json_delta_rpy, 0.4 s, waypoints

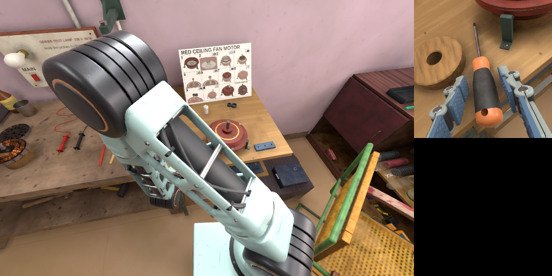R 370 179 29, 74 -22 -64, -29 -96 -1, 47. Base. Camera -4 131 671, 62 -2 -78, -4 -100 0

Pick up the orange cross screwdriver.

{"arm": {"position": {"x": 2.7, "y": 1.9, "z": 2.6}, "rotation": {"roll": -9.4, "pitch": -26.6, "yaw": 1.8}}, "base": {"forward": -0.1, "left": 0.1, "turn_left": 0.0}}
